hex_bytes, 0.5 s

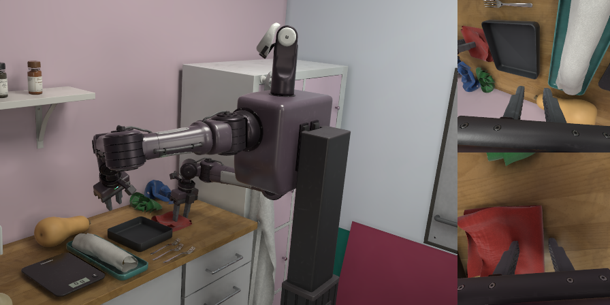R -147 812 1864, -13 99 3, 66 7 75, 46. L -345 642 1555, -5 85 52, -65 37 -66, 29. Base. Camera 1708, 2 27 96, 100 -6 0

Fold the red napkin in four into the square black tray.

7FF7EF8057F5807801B24800800800800800800BC6800800800
